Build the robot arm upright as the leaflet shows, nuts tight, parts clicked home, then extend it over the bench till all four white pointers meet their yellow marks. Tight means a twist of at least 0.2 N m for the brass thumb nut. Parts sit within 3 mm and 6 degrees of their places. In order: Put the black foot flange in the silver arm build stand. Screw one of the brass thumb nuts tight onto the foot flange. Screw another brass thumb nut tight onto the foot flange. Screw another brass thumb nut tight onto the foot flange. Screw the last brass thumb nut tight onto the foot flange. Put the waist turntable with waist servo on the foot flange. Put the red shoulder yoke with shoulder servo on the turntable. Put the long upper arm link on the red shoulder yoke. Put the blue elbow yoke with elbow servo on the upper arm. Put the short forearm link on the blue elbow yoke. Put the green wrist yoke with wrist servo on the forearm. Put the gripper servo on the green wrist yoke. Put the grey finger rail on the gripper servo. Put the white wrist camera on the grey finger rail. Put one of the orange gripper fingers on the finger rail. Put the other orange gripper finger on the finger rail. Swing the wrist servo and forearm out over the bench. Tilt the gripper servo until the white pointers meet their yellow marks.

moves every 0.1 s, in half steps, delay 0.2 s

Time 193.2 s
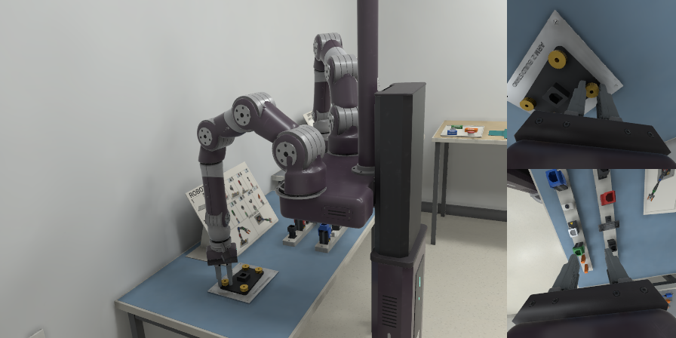C517 R561631656500600500415500553048e565509630 L463687552499600500400499501023e470561547

L506502497502612498500
L506502497502612498500
L506500497502614498500
L506500497502614498500
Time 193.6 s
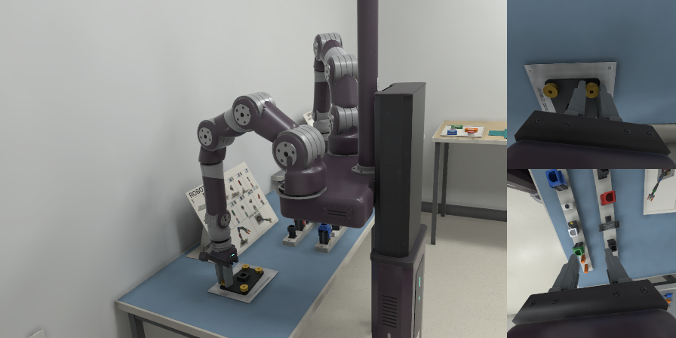C517 R561631656500600500415500553048e565509630 L463687552499600500433500574023e470561546

L504498497502614498500
L504496497502612498500
L504494497502580500500
L504494499502536500500
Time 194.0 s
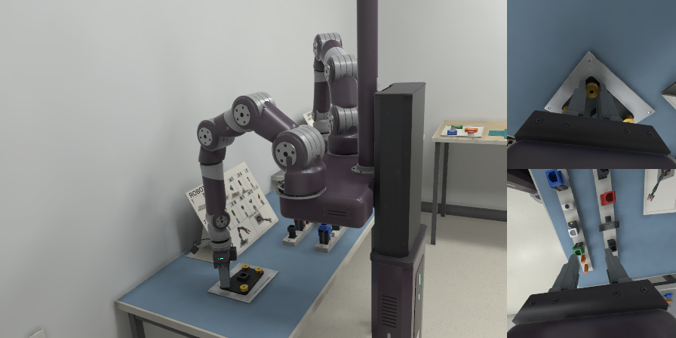C517 R561631656500600500415500553048e565509630 L463687552500600500510500599023e470561546

hold
hold
L504494499500452500513
L504496499500406500500
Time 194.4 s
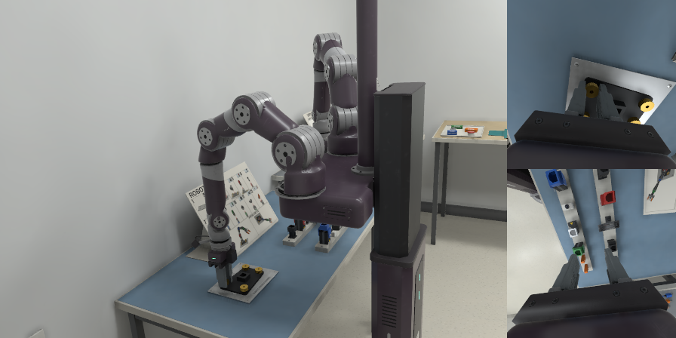C517 R561631656500600500415500553048e565509630 L463687552499600500545500589023e470561546

L502496500500386500500
L502500498500388500500
L500500498500388500500
L500498498500388500500
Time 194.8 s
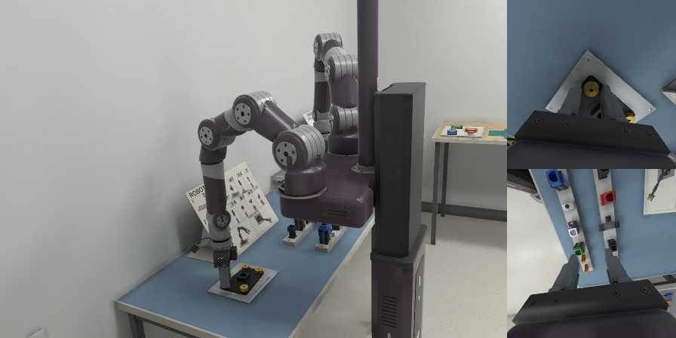C517 R562631656500600500415500553048e565509630 L463686552499600500492500600036e470560546

L502498498500388500500
L502500498500390500500
L502500498498390500500
L500500498498390500500
